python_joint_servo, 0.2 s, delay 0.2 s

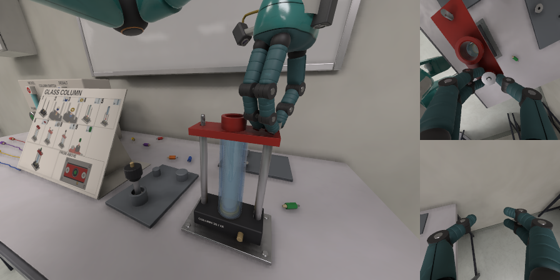R joints 62 84 -36 117 55 -55 139, 593 -293 1106, 84 15 -53, 18 -98 0, 48, tips 0 -33 145, 12 32 146, -12 32 147. L joints 89 62 -58 121 98 -99 -109, 381 151 1011, -1 1 -100, 99 -15 -1, 18, tips 0 18 146, 12 -18 147, -12 -16 147. Torso joints 469. Base. Head 46 21. Camera 172 67 1058, 65 67 -36, 72 -70 0
right.servo_j([1.074, 1.458, -0.626, 2.042, 0.961, -0.959, 2.419])
right.gripper.move(0.048)
right.move_thumb(0.000, -0.033, 0.145)
right.move_index(0.012, 0.032, 0.146)
right.move_middle(-0.012, 0.032, 0.147)
left.servo_j([1.554, 1.080, -1.006, 2.111, 1.715, -1.721, -1.910])
left.gripper.move(0.018)
left.move_thumb(0.000, 0.018, 0.146)
left.move_index(0.012, -0.018, 0.147)
left.move_middle(-0.012, -0.016, 0.147)
torso.move(0.469)
base.move(0.000, 0.000, 0.000)
head.move(0.800, 0.366)

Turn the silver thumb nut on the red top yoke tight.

right.servo_j([1.072, 1.454, -0.630, 2.038, 0.959, -0.957, 2.418])
right.move_middle(-0.012, 0.032, 0.146)
left.servo_j([1.597, 1.106, -1.052, 2.106, 1.747, -1.689, -1.010])
left.gripper.move(0.028)
left.move_thumb(0.000, 0.023, 0.145)
left.move_index(0.012, -0.023, 0.146)
left.move_middle(-0.012, -0.023, 0.146)
head.move(0.797, 0.366)
